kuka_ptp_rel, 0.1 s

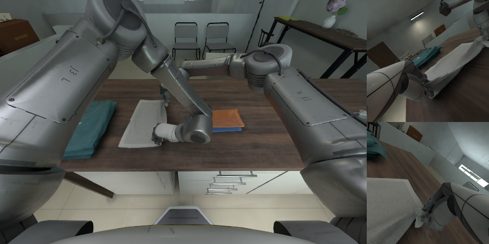R joints 93 24 -98 62 -98 30 -141, 742 114 897, 8 11 -99, 84 53 13, 0, tips 16 36 133, 26 51 135, 7 51 135, -11 51 132. L joints 114 14 -120 106 -82 94 -1, 448 102 902, 13 31 -94, -25 -91 -33, 0, tips 18 -45 134, 27 -54 136, 5 -50 134, -11 -51 131. Torso joints 683. Base. Head 0 49. Camera 135 0 1379, 66 0 -75, 0 -100 0

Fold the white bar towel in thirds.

R: PTP_REL {A1 -0.41, A2 0.17, A3 -0.03, A4 -0.18, A5 0.42, A6 0.09, A7 -0.91}
L: PTP_REL {A1 -0.32, A2 -1.29, A3 -0.03, A4 -1.33, A5 0.36, A6 0.65, A7 -0.06}
